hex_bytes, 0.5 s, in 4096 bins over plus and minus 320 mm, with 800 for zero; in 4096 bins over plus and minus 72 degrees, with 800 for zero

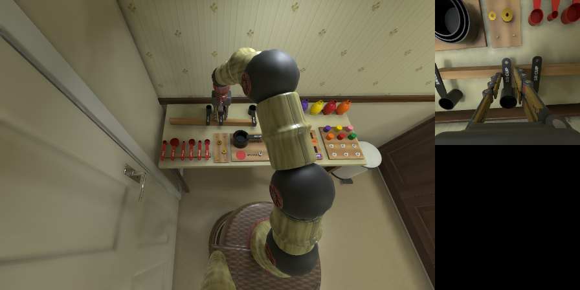R 21 801 589, 1 100 -1, -100 1 2, 32. Camera 866, 0 89 46, 100 0 0

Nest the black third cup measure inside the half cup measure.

8017FF8058017F3800E71
